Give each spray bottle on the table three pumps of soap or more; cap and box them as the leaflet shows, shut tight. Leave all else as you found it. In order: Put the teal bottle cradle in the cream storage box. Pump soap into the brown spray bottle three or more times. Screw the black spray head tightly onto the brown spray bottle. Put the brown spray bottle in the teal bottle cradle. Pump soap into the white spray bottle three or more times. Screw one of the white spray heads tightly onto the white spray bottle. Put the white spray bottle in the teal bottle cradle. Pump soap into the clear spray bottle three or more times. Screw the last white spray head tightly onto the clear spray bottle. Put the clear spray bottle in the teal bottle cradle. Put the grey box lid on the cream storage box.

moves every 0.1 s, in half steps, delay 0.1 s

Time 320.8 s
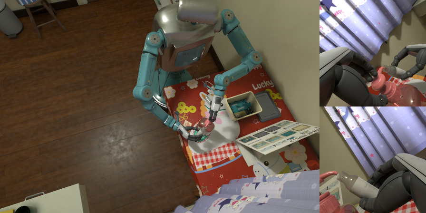C567 R571809333600505501502468405025t515526624i521565626m504566625e483766382 L586787355494594466515534593041t515481624i521425625m504426627e650761438

hold
hold
hold
hold
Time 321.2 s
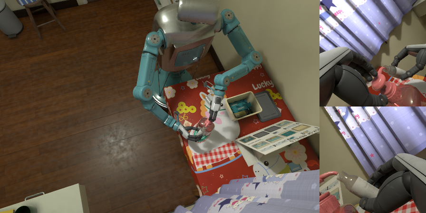C567 R571809333600505501502468405025t515526624i521565626m504566625e483766382 L585787355494594466515534593041t515481624i521425625m505425625e650761438

hold
hold
hold
hold
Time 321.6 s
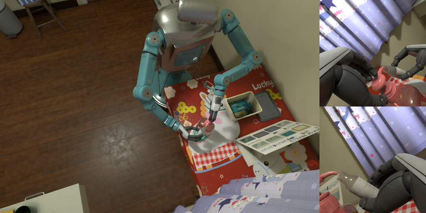C567 R571809333600505501502468405025t515526624i521565626m504566625e483766382 L585787355494594466515534593041t515481624i521425625m505425625e650761438

hold
hold
hold
hold
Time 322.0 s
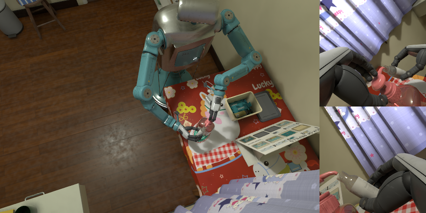C567 R571809333600505501502468405025t515526624i521565626m504566625e483766382 L585787355494594466515534593041t515481624i521425625m505425625e650761438

hold
hold
hold
hold
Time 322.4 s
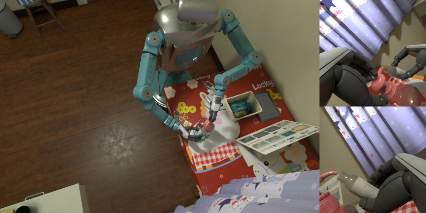C567 R571809333600505501502468405025t515526624i521565626m504566625e483766382 L585787355494594466515534593041t515481624i521425625m505425625e650761438

hold
hold
hold
hold
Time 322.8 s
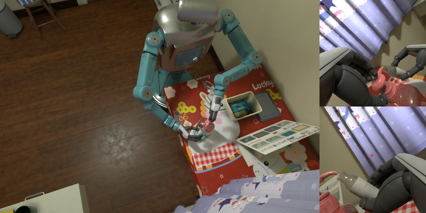C567 R571809333600505501502468405025t515526624i521565626m504566625e483766382 L585787355494594466515534593041t515481624i521425625m505425625e650761438

hold
hold
hold
hold
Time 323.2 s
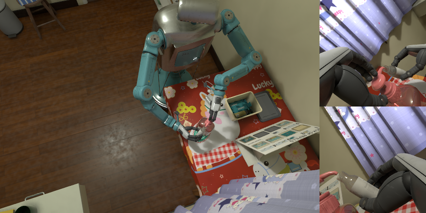C567 R571809333600505501502468405025t515526624i521565626m504566625e483766382 L585787355494594466515534593041t515481624i521425625m505425625e650761438

hold
hold
hold
hold
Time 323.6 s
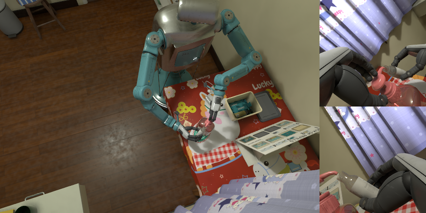C567 R571809333600505501502468405025t515526624i521565626m504566625e483766382 L585787355494594466515534593041t515481624i521425625m505425625e650761438

hold
hold
hold
hold
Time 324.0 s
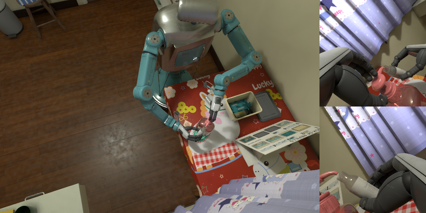C567 R571809333600505501502468405025t515526624i521565626m504566625e483766382 L585787355494594466515534593041t515481624i521425625m505425625e650761438

hold
hold
hold
hold
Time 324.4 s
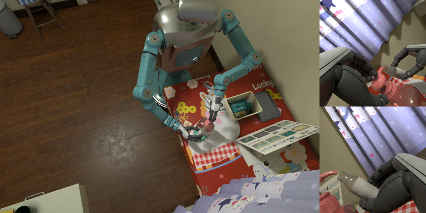C567 R571809333600505501502468405025t515526624i521565626m504566625e483766382 L585787355494594466515534593041t515481624i521425625m505425625e650761438

hold
hold
hold
hold
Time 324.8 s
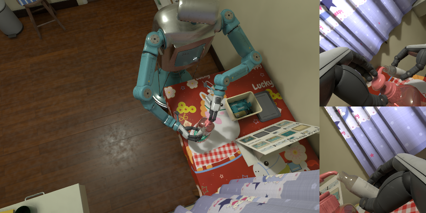C567 R571809333600505501502468405025t515526624i521565626m504566625e483766382 L585787355494594466515534593041t515481624i521425625m505425625e650761438

hold
hold
hold
hold
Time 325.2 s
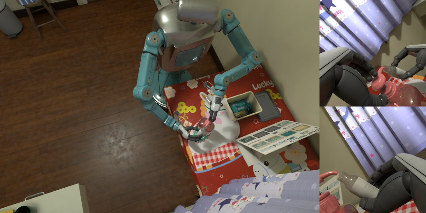C567 R571809333600505501502468405025t515526624i521565626m504566625e483766382 L585787355494594466515534593041t515481624i521425625m505425625e650761438

hold
hold
hold
Rt501519495i500485495m499494498
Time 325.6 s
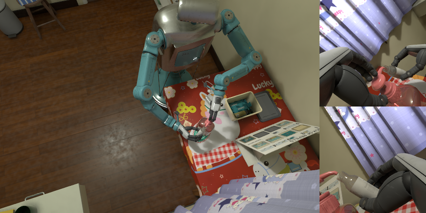C567 R571809333600505501502468405025t515526624i521565626m504566625e483766382 L585787355494594466515534593041t515481624i521425625m505425625e650761438

hold
hold
hold
hold
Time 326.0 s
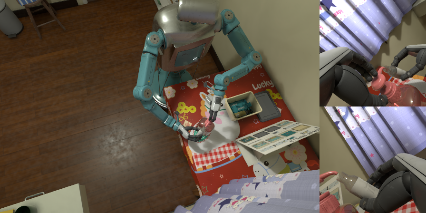C567 R571809333600505501502468405025t514525624i522565626m503566625e483766382 L585787355494594466515534593041t515481624i521425625m505425625e650761438

hold
hold
hold
hold
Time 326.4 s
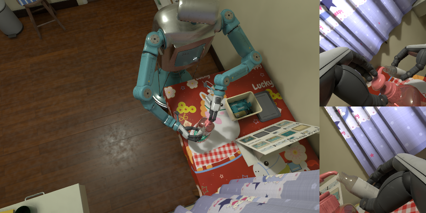C567 R571809333600505501502468405025t514525624i522565625m503566625e483766382 L585787355494594466515534593041t515481624i521425625m505425625e650761438

hold
hold
hold
Rt503519495i499487496m500495498
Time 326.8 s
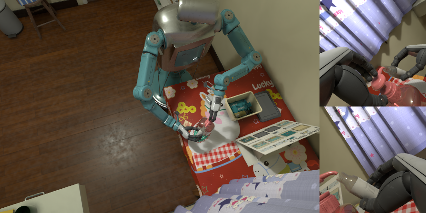C567 R571809333600505501502468405025t514525624i522565625m503566625e483766382 L585787355494594466515534593041t515481624i521425625m505425625e650761438

hold
hold
hold
hold
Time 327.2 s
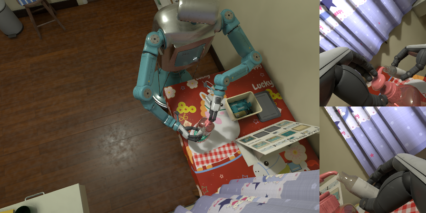C567 R571809333600505501502468405025t515525624i521565626m503566625e483766382 L585787355494594466515534593041t515481624i521425625m505425625e650761438

hold
hold
hold
hold
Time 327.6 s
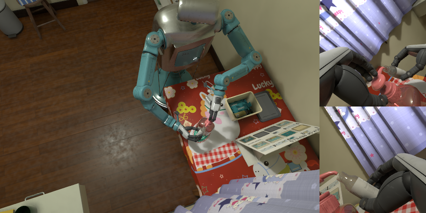C567 R571809333600505501502468405025t515525624i521565626m503566625e483766382 L585787355494594466515534593041t515481624i521425625m505425625e650761438

hold
hold
hold
hold
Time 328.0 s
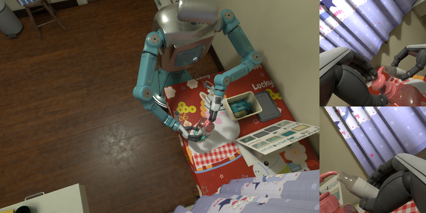C567 R571809333600505501502468405025t515525624i521565626m503566625e483766382 L585787355494594466515534593041t515481624i521425625m505425625e650761438

hold
hold
hold
hold
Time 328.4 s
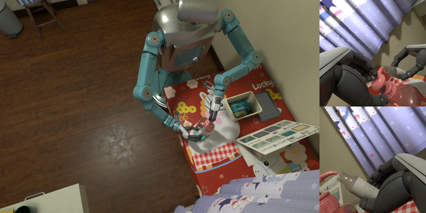C567 R571809333600505501502468405025t515525624i521565626m503566625e483766382 L585787355494594466515534593041t515481624i521425625m505425625e650761438

hold
hold
hold
hold
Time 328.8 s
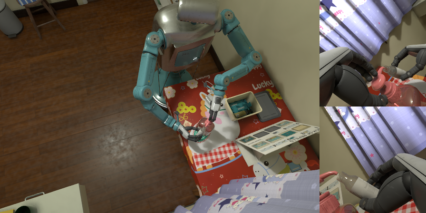C567 R571809333600505501502468405025t515525624i521565626m503566625e483766382 L585787355494594466515534593041t515481624i521425625m505425625e650761438

hold
hold
hold
hold
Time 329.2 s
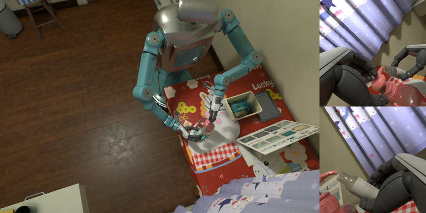C567 R571809333600505501502468405025t515525624i521565626m503566625e483766382 L585787355494594466515534593041t515481624i521425625m505425625e650761438

hold
hold
hold
hold
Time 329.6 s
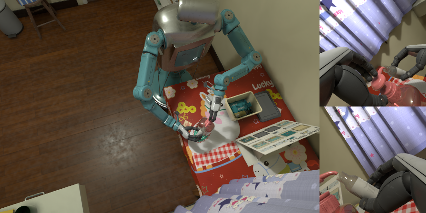C567 R571809333600505501502468405025t515525624i521565626m503566625e483766382 L585787355494594466515534593041t515481624i521425625m505425625e650761438

hold
hold
hold
hold
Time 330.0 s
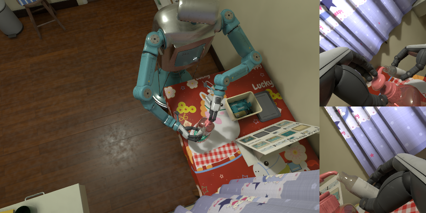C567 R571809333600505501502468405025t515525624i521565626m503566625e483766382 L585787355494594466515534593041t515481624i521425625m505425625e650761438

hold
hold
hold
hold
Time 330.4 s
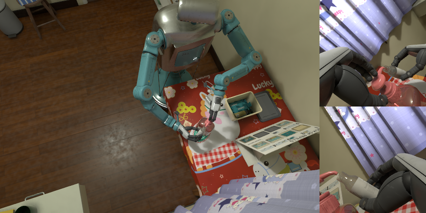C567 R571809333600505501502468405025t515525624i521565626m503566625e483766382 L585787355494594466515534593041t515481624i521425625m505425625e650761438

hold
hold
hold
hold
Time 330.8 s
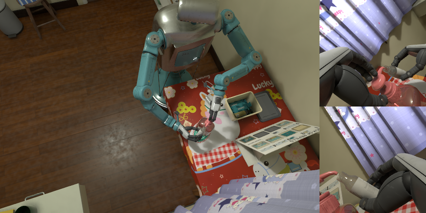C567 R571809333600505501502468405025t515525624i521565626m503566625e483766382 L585787355494594466515534593041t515481624i521425625m505425625e650761438

hold
hold
hold
hold
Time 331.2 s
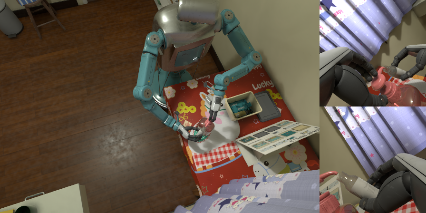C567 R571809333600505501502468405025t515525624i521565626m503566625e483766382 L585787355494594466515534593041t515481624i521425625m505425625e650761438

hold
hold
hold
hold
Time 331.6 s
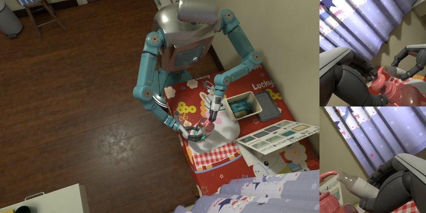C567 R571809333600505501502468405025t515525624i521565626m503566625e483766382 L585787355494594466515534593041t515481624i521425625m505425625e650761438

hold
hold
hold
hold
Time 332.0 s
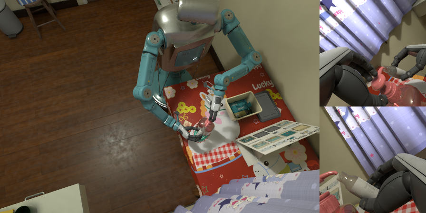C567 R571809333600505501502468405025t515525624i521565626m503566625e483766382 L585787355494594466515534593041t515481624i521425625m505425625e650761438

hold
hold
hold
hold
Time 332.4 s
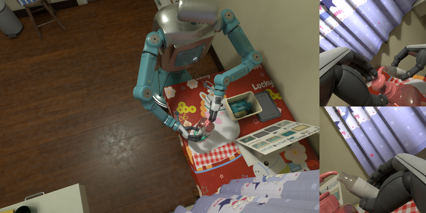C567 R571809333600505501502468405025t515525624i521565626m503566625e483766382 L585787355494594466515534593041t515481624i521425625m505425625e650761438

hold
hold
hold
hold
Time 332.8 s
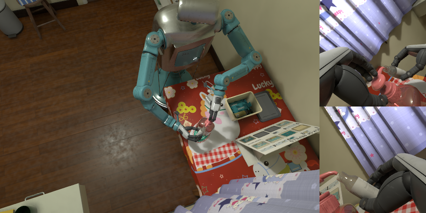C567 R571809333600505501502468405025t515525624i521565626m503566625e483766382 L585787355494594466515534593041t515481624i521425625m505425625e650761438

hold
hold
hold
hold
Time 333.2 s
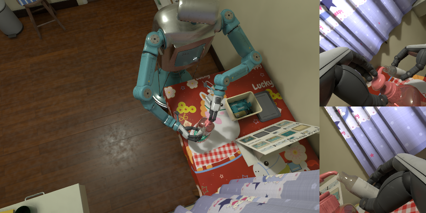C567 R571809333600505501502468405025t515525624i521565626m503566625e483766382 L585787355494594466515534593041t515481624i521425625m505425625e650761438

hold
hold
hold
hold
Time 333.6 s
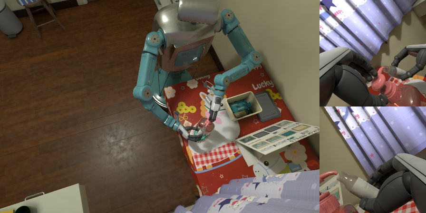C567 R571809333600505501502468405025t515525624i521565626m503566625e483766382 L585787355494594466515534593041t515481624i521425625m505425625e650761438

hold
hold
hold
hold
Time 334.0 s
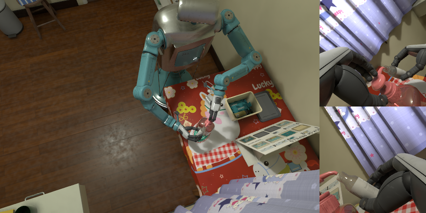C567 R571809333600505501502468405025t515525624i521565626m503566625e483766382 L585787355494594466515534593041t515481624i521425625m505425625e650761438

hold
hold
hold
hold
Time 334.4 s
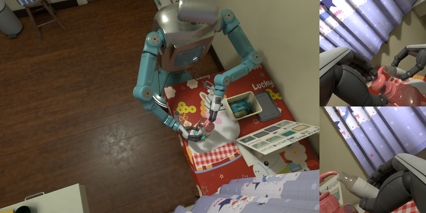C567 R571809333600505501502468405025t515525624i521565626m503566625e483766382 L585787355494594466515534593041t515481624i521425625m505425625e650761438

hold
hold
Rt502520495i499486496m501495499
hold
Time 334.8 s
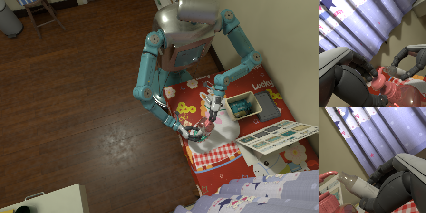C567 R571809333600505501502468405025t515525624i521565626m503566625e483766382 L585787355494594466515534593041t515481624i521425625m505425625e650761438

hold
hold
hold
hold
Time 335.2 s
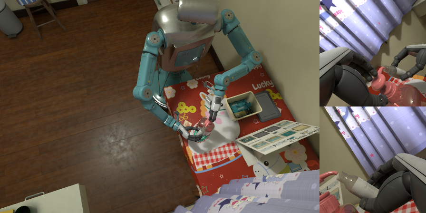C567 R571809333600505501502468405025t515525624i521565626m504566626e483766382 L585787355494594466515534593041t515481624i521425625m505425625e650761438

hold
hold
hold
hold
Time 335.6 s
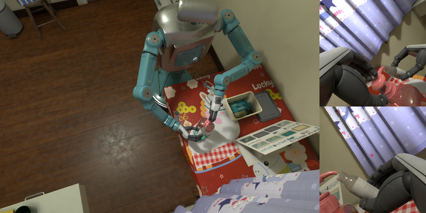C567 R571809333600505501502468405025t515525624i521565626m504566626e483766382 L585787355494594466515534593041t515481624i521425625m505425625e650761438

hold
hold
hold
hold
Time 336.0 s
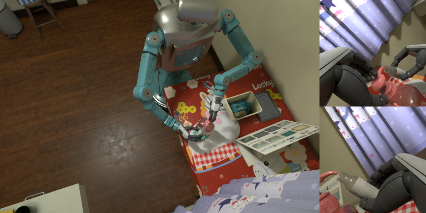C567 R571809333600505501502468405025t515525624i521565626m504566626e483766382 L585787355494594466515534593041t515481624i521425625m505425625e650761438

hold
hold
hold
hold
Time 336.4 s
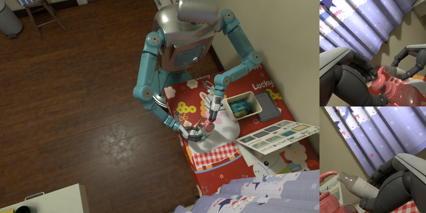C567 R571809333600505501502468405025t515525624i521565626m504566626e483766382 L585787355494594466515534593041t515481624i521425625m505425625e650761438

hold
hold
hold
hold
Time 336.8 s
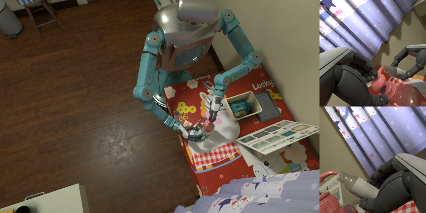C567 R571809333600505501502468405025t515525624i521565626m504566626e483766382 L585787355494594466515534593041t515481624i521425625m505425625e650761438

hold
hold
hold
hold
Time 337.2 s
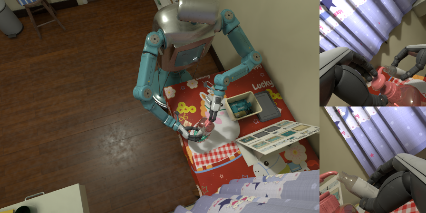C567 R571809333600505501502468405025t515525624i521565626m504566626e483766382 L585787355494594466515534593041t515481624i521425625m505425625e650761438

hold
hold
hold
hold
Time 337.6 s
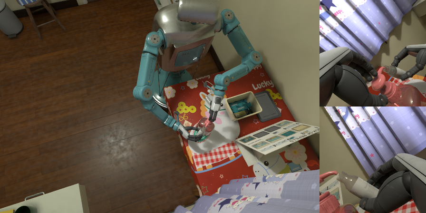C567 R571809333600505501502468405025t515525624i521565626m504566626e483766382 L585787355494594466515534593041t515481624i521425625m505425625e650761438

hold
hold
hold
hold
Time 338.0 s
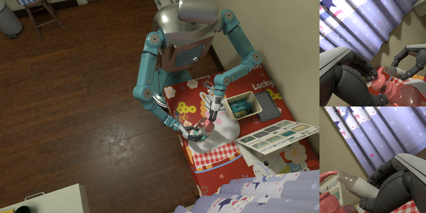C567 R571809333600505501502468405025t515525624i521565626m504566626e483766382 L585787355494594466515534593041t515481624i521425625m505425625e650761438

hold
hold
hold
hold
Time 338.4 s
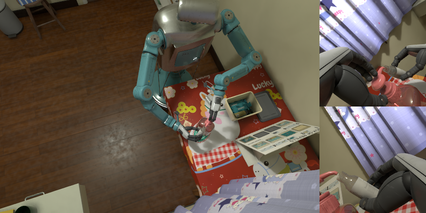C567 R571809333600505501502468405025t515525624i521565626m504566626e483766382 L585787355494594466515534593041t515481624i521425625m505425625e650761438

hold
hold
hold
hold
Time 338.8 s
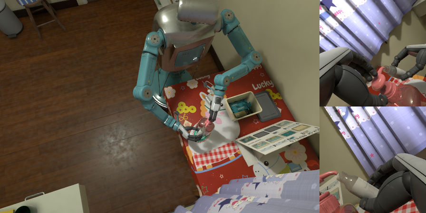C567 R571809333600505501502468405025t515525624i521565626m504566626e483766382 L585787355494594466515534593041t515481624i521425625m505425625e650761438

hold
hold
hold
hold
